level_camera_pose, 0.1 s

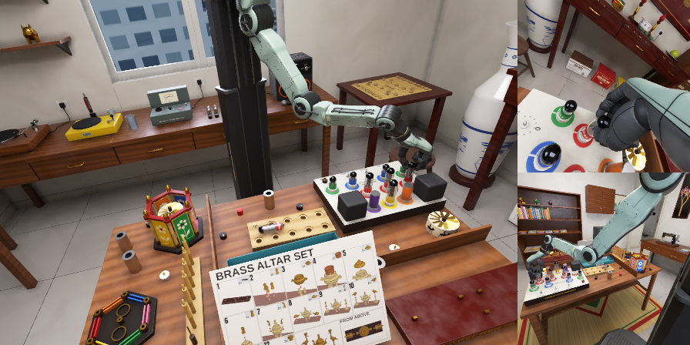R 540 665 928, 3 100 1, 100 -3 -2, 20, tips 19 37 148, 32 76 150, 7 77 149, -14 52 67. Base. Camera 818, -6 56 82, 99 10 0
R635666482503600501600497498020t500500500i500500500m500500500r500500500 B500500500

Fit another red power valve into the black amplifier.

R635668482502600501600498498005t504535485i496480492m500483492
